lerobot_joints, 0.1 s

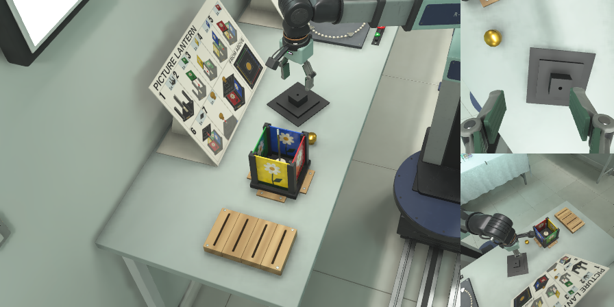R joints 55 102 70 70 0 -102 -37, 384 -482 163, 1 0 -100, -32 -95 -1, 66. Torso joints 634. Camera 1430 -112 1186, -56 -33 -76, -39 92 -11
{"j1.pos": 55.5, "j2.pos": 102.2, "j3.pos": 70.1, "j4.pos": 70.1, "j5.pos": 0.4, "j6.pos": -102.2, "j7.pos": -36.6, "grip.pos": 69, "t1.pos": 633.6}

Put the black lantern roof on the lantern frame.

{"j1.pos": 59.8, "j2.pos": 98.5, "j3.pos": 61.2, "j4.pos": 61.2, "j5.pos": -0.1, "j6.pos": -98.6, "j7.pos": -36.8, "grip.pos": 69, "t1.pos": 633.6}
